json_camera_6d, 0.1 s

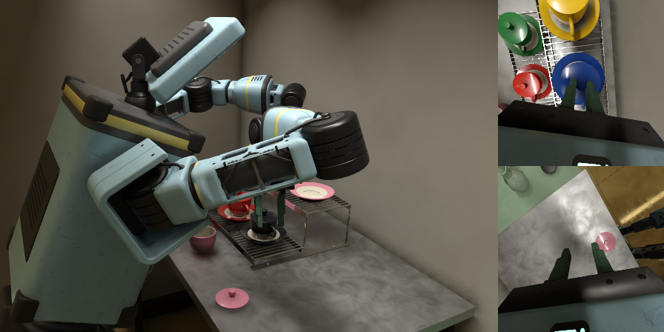R 49 129 1008, 3 100 -2, -99 3 -16, 40. L 122 -50 1469, -8 78 62, 99 -1 15, 18. Base. Camera 666, 3 -95 -32
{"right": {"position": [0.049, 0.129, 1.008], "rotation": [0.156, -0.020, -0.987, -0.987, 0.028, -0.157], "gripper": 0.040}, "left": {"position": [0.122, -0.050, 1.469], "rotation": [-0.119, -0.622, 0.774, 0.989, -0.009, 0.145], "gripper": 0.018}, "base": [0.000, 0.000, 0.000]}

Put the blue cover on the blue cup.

{"right": {"position": [0.049, 0.129, 1.008], "rotation": [0.157, -0.021, -0.987, -0.987, 0.028, -0.157], "gripper": 0.040}, "left": {"position": [0.122, -0.046, 1.470], "rotation": [-0.111, -0.622, 0.775, 0.991, -0.006, 0.137], "gripper": 0.034}, "base": [0.000, 0.000, 0.000]}
